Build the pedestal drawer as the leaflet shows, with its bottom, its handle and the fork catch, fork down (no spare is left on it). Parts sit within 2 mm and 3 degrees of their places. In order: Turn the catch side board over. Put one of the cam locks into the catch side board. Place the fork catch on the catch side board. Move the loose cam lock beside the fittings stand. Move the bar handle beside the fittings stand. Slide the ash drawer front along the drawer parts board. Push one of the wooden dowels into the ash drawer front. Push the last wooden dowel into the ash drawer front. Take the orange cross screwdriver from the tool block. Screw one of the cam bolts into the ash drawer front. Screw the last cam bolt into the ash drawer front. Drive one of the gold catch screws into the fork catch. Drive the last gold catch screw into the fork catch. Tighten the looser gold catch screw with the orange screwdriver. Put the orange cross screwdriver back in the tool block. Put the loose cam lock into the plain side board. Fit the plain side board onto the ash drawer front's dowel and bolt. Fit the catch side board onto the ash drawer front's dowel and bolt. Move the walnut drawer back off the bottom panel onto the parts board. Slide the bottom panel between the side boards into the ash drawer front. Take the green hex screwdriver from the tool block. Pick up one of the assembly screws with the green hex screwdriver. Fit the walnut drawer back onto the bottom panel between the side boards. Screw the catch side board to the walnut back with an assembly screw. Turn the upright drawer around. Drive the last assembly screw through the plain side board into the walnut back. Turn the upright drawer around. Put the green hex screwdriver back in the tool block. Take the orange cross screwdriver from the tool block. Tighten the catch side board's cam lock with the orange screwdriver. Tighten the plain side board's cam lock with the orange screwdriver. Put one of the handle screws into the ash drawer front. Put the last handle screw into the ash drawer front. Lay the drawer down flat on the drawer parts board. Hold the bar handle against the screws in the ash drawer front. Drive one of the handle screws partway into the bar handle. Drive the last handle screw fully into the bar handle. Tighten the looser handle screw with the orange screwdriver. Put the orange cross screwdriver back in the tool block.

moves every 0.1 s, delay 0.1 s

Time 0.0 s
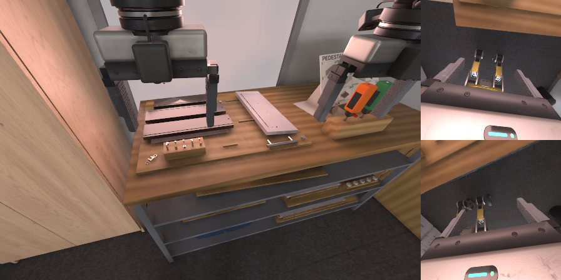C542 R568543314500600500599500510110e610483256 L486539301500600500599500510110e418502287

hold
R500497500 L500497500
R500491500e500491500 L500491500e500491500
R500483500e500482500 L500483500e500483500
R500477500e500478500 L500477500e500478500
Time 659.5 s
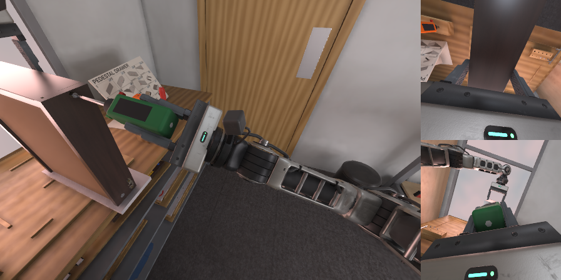C542 R471534305408464517535448578042e587580283 L394535337497600503462502407087e395496265

hold
R495499503
hold
hold
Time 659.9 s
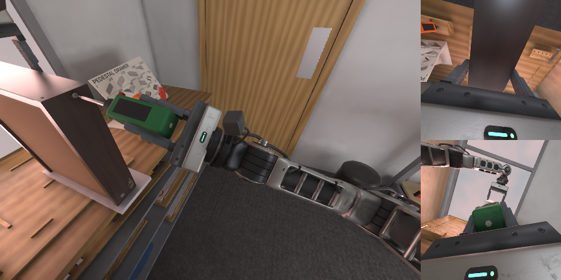C542 R470534305408464517535448578042e587580283 L394535337497600503462502407087e395496265

hold
R495499502
hold
R495499502
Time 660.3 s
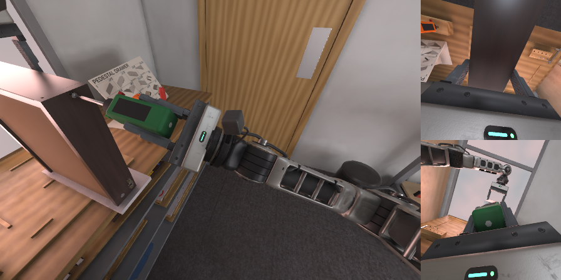C542 R470534305408464517535447577042e587580283 L394535337497600503462501407087e395496265

hold
hold
R495499503
hold
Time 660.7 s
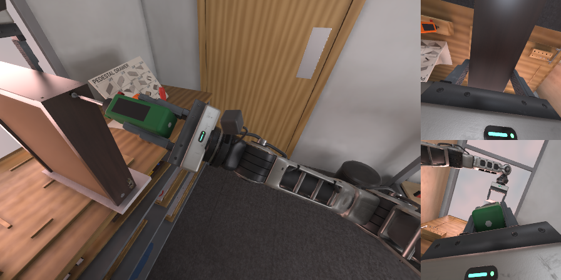C542 R470534306408464518535448578042e586580283 L394535337497600503462502407087e394496265

hold
hold
hold
R495499503
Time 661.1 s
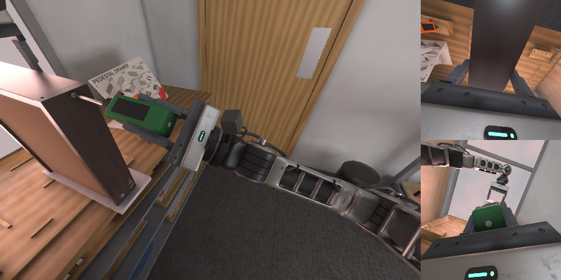C542 R470534306408464517535447577042e586580284 L394535337497600503462501407087e395496265

hold
R495499502
R495499502
R495499502
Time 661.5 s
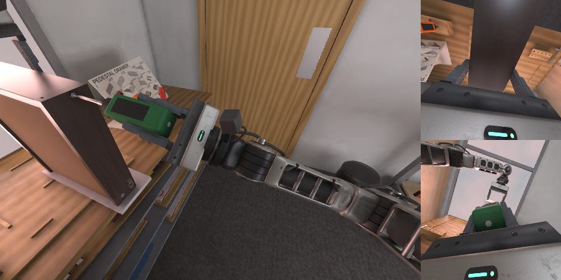C542 R470534306408464517535447577042e586580284 L394535337497600502462501407087e395496265

R495499503
hold
hold
R496499502
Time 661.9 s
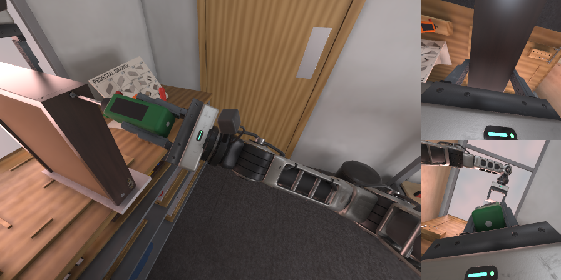C542 R469534306408464517535447577042e586580284 L394535337497600502462501407087e395496265

R496499502
R496499502
R496499502
R496499502
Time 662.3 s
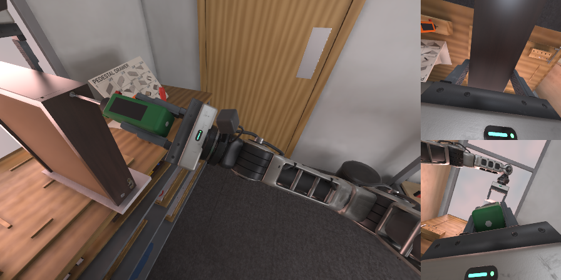C542 R469534306408465517535445576042e586579285 L394535337497600502462501407087e395496265

hold
hold
R496499502
hold
